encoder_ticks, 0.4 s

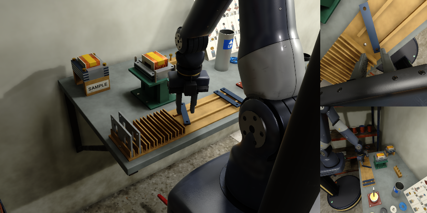R joints 10 31 115 -1 32 18, 386 -62 61, 3 -1 -100, -47 -88 0, 30. Torso joints 525. Base. Camera -153 405 566, 67 -47 -58, -56 -83 1
2167,2405,3357,2037,2412,2258,30,525,0,0,2048

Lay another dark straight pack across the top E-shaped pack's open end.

2176,2448,3380,2034,2346,2259,25,525,0,0,2048
